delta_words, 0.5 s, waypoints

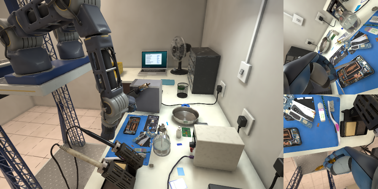R -185 418 482, -46 51 72, -2 81 -59, 0, tips 20 36 102, 20 49 106, 4 41 103, -9 32 50. L -86 413 619, -1 98 20, -100 0 -7, 0, tips 15 -31 90, 16 -42 92, 6 -37 55, -8 -35 49. Camera 516, -3 45 89, 100 6 0

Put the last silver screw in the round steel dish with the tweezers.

R left 20 down 34 away 24 tipaway 6 cw 6 tipleft 8t496504498i498493497m500500500r500500500 L right 25 down 17 near 3 tipaway 8 cw 11 tipright 7t501497499i501503498m500500502r500500501
